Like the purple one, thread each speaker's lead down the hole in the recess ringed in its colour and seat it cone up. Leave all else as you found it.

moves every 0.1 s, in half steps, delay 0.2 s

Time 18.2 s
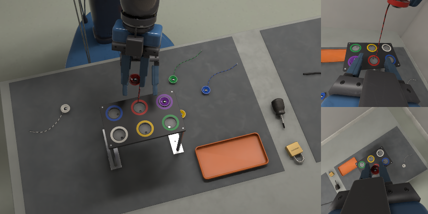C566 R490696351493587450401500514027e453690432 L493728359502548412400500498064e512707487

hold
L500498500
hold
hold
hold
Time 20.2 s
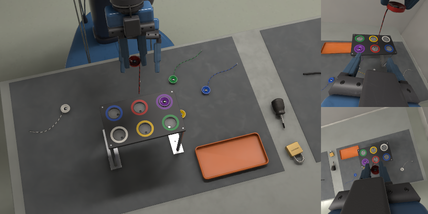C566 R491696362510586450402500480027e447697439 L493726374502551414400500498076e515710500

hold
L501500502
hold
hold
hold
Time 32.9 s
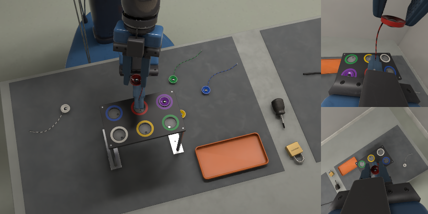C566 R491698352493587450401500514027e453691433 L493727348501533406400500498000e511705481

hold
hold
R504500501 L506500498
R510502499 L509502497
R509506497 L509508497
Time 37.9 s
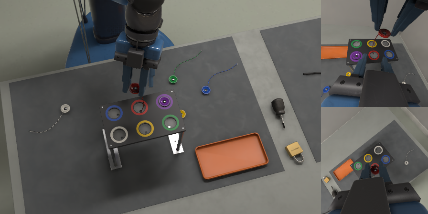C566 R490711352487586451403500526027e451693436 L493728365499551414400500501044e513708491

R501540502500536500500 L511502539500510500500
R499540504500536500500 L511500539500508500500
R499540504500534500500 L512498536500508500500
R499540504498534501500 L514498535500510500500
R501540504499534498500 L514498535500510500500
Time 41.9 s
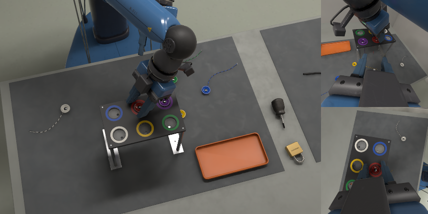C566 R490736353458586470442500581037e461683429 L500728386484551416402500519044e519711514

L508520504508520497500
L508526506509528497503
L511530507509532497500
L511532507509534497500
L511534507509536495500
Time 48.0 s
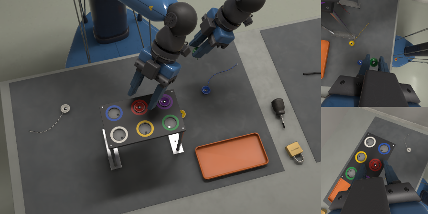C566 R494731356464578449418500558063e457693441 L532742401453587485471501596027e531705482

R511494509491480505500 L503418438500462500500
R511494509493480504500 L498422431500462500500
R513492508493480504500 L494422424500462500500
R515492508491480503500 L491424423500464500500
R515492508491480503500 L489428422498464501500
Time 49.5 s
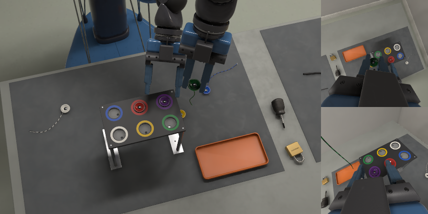C566 R507726357493559420400500509063e449701453 L521694346487587452403499524027e524681445

R511500482 L480508485498484501500
R507500489498496501500 L487506492500490500500
R506498494498496501500 L493502498500494500500
L498500501
hold
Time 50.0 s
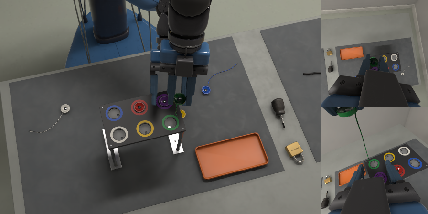C566 R511727351500556417400500501063e450700450 L515696339497587450400500505027e517678442

hold
R500500500
hold
hold
hold
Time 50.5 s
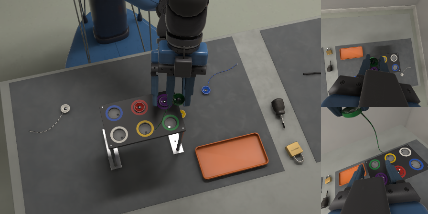C566 R512727351500556417400500500063e450700450 L514696339498586450400500504027e517678442

hold
hold
hold
hold
hold
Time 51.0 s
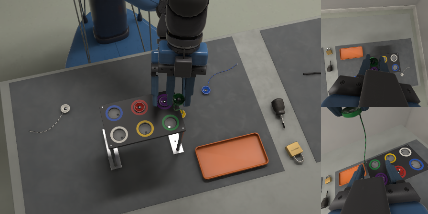C566 R512727351500556417400500500063e450700450 L514696339498586450400500504027e517678442

hold
hold
hold
hold
hold
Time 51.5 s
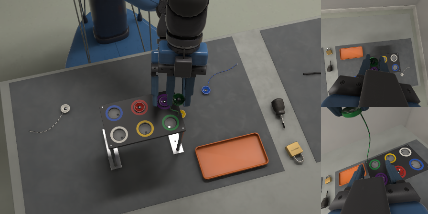C566 R512727351500556417400500500063e450700450 L514696339498586450400500504027e517678442

hold
hold
hold
hold
hold
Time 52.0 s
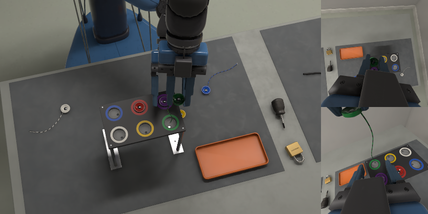C566 R512727351500556417400500500063e450700450 L514696339498586450400500504027e517678442

hold
hold
hold
hold
hold
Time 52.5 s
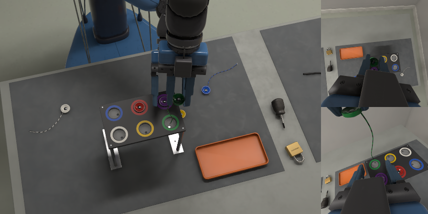C566 R512727351500556417400500500063e450700450 L514696339498586450400500504027e517678442

hold
hold
hold
hold
R500500494496500499480 L498504501
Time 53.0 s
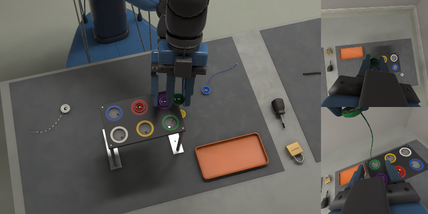C566 R512727351500556417400500500063e450700450 L514696339498586450400500504027e517678442

R501500483494500500461 L496508501
R501502472492500501500 L496510501
R501502464489500499500 L496510501
R500502462 L496510501
R501500464496500499500 L496506501
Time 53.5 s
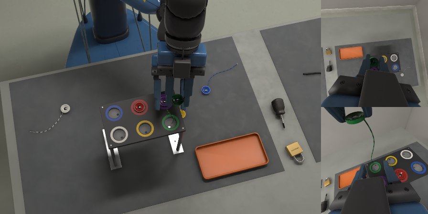C566 R512727347500552415400500500045e451699449 L514698339498586450400500504027e517679442

R499498473 L498504501
R498498482498500501500
R499498492
hold
R501500502
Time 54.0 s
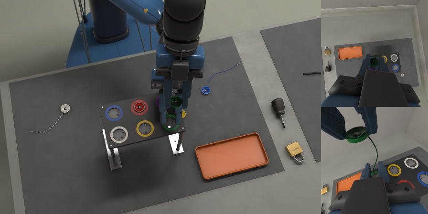C566 R512727339500549413400500500024e453696444 L513700339498586450400500504027e516679443

R501500502500500500475
hold
hold
hold
hold
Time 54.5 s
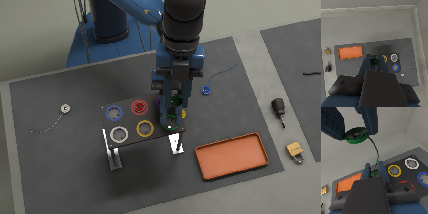C566 R512728338500548413400500500015e453696444 L513700339498586450400500504027e516679443

hold
hold
hold
hold
hold
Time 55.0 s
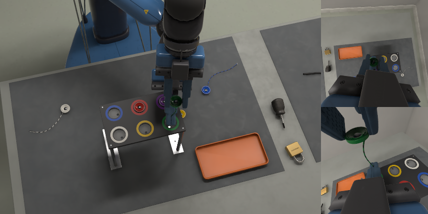C566 R512728338500548413400500500000e453696444 L513700339498586450400500504027e516679443

hold
hold
hold
hold
hold
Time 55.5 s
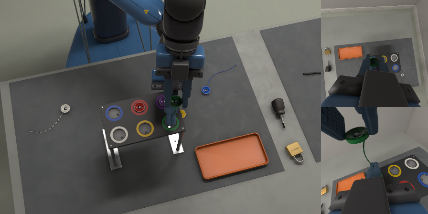C566 R512728338500548413400500500000e453696444 L513700339498586450400500504027e516679443

hold
hold
hold
R496500499 L496500499
R493502498 L491502499
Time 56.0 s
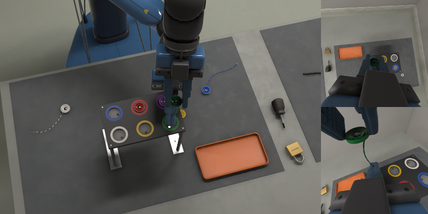C566 R512728338500548413400500500000e453696444 L513700339498586450400500504027e516679443

R493506498 L493504498
R497508499 L496508499
R500510500 L498510501
R500510500 L500510500
R500510500 L503510501
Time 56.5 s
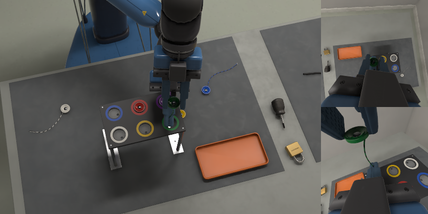C566 R511729338500549413400500500000e452696444 L512701339498586450400500504027e516679443

R501510502 L503510501
R503510501 L501510502
R502508499500500500513 L500508500
hold
hold
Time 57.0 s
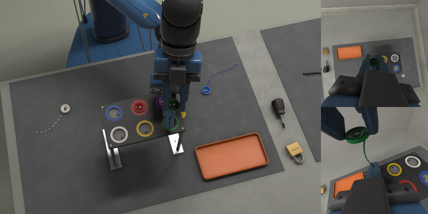C566 R511732338500548412400500500000e453696444 L512704339498586450400500504027e516680444

hold
hold
hold
R499500504500500500531
R501498515 L503502501
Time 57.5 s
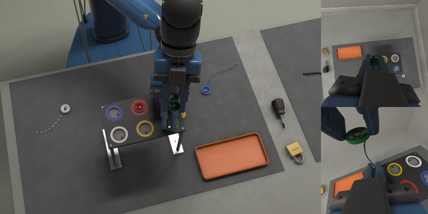C566 R511732338500548413400500500013e453696443 L512704339498586450400500504027e516680444

R501496527502500499500 L504506501
R500490538504500499500 L505510503
R500482544506500500500 L506512504
R501480542509500501500 L507510502
R503478535511500501500 L506508500
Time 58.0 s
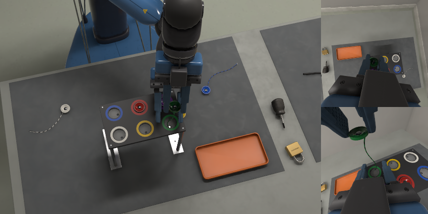C566 R511731344500550414400500500044e450699448 L513706339498586450400500504027e517681445

R501484521 L504506501
R501492508504500501500
R501496502
hold
hold
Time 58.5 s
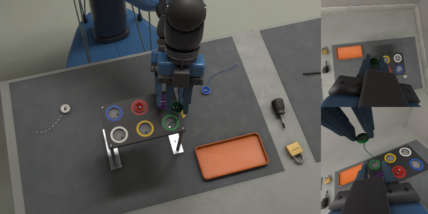C566 R512727351500556417400500500044e450700450 L514708339498586450400500504027e517681445

hold
hold
hold
hold
hold
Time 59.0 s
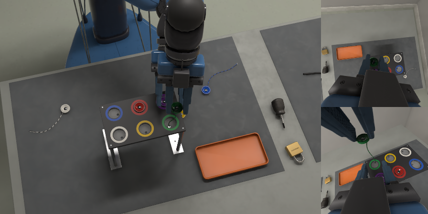C566 R512727351500556417400500500044e450700450 L514708339498586450400500504027e517681445

L501498502
hold
hold
hold
hold
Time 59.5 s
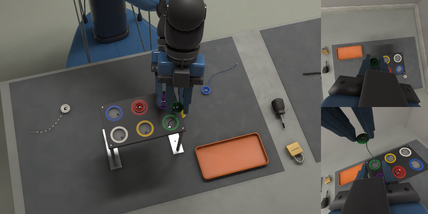C566 R512727351500556417400500500044e450700450 L514708339498586450400500504027e517682445

hold
R500506506496500499500 L500504500500496500500
R498512513491498499500 L502508499500492500500
R494518527487496500500 L501516502500482500500
R490520541483496499500 L501524504500474500500
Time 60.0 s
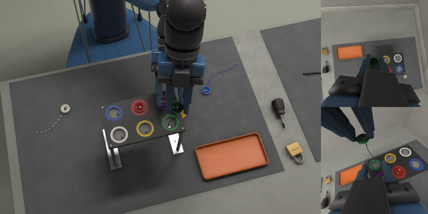C566 R512727351500555417400500500044e450700451 L515708339499586450400500503027e517682445

R482514548483496499500 L500530506499468498500
R476506548485494499500 L497532505497466499500
R467500540491492499500 L492534507498464501500
R460500532496490499500 L489534510500464500500
R456502521500490500500 L492536509500464500500
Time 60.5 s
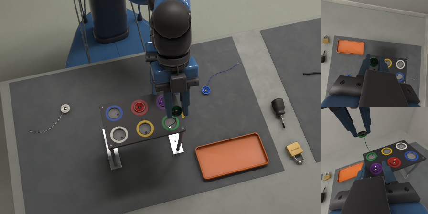C566 R507732363505542410400500495044e437707463 L515716340513586451403500475027e513683447

R454500515505490503500 L499536504500462500500
R454494513509492501500 L506534500499462498500
R455492511511492503500 L510532499499464498500
R457490510513492502500 L509534501498464501500
R458490512513492502500 L505532503498466501500
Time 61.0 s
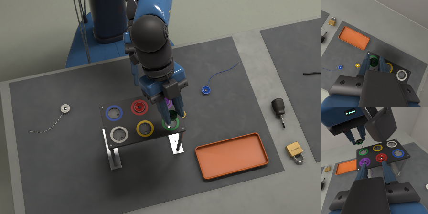C566 R495731368513546412401500485044e425710471 L514726342530586458418500443027e508680444

R463490510511494503500 L502528506500470500500
R473490507509496501500 L499520504500476500500
R482494504505498503500 L499512503500486500500
R492498501503498501500 L500506500
hold
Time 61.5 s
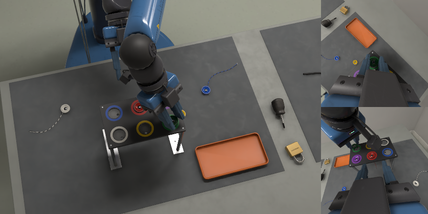C566 R485728371517555419402500479044e420711474 L515734342540586467437500422027e505673439

hold
hold
hold
hold
hold
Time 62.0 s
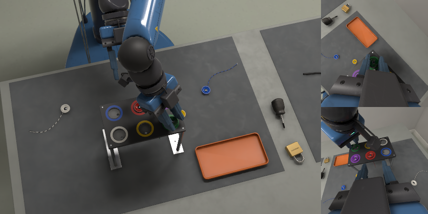C566 R485728371518556419402500479044e419711474 L515734342540586468438500422027e505673439

hold
hold
hold
hold
L497502503
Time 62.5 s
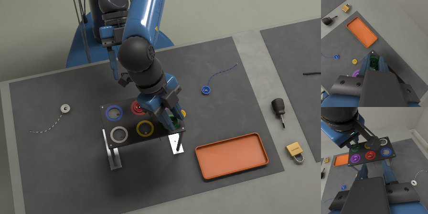C566 R485728371518556419402500479044e419711474 L515734342540586468438500422027e505673439

L495504504
L494508502
L498508501500498500500
hold
L500502500
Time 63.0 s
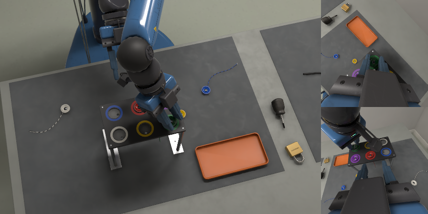C566 R485728371518556419402500479044e420711474 L514735343540586468438500422027e505673439

hold
hold
L501498502500500500510
hold
hold
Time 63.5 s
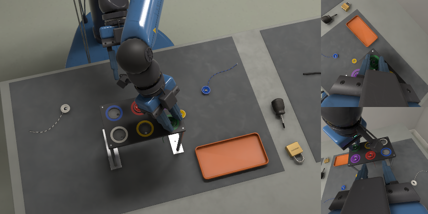C566 R485728371518556419402500479044e420711474 L514736343541586468438500421027e505672439

hold
hold
hold
hold
hold
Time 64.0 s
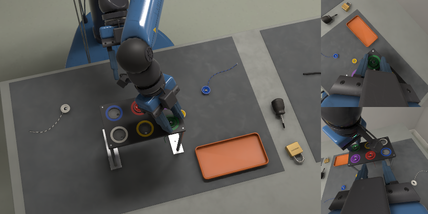C566 R485728371518556419402500479044e420711474 L515736343541586468438500421037e505672439

hold
R499500504 L505488509500496500500
R496500508 L515478520501490502509
R492502515 L533478542501480504500
R492504520 L548482562503470503500
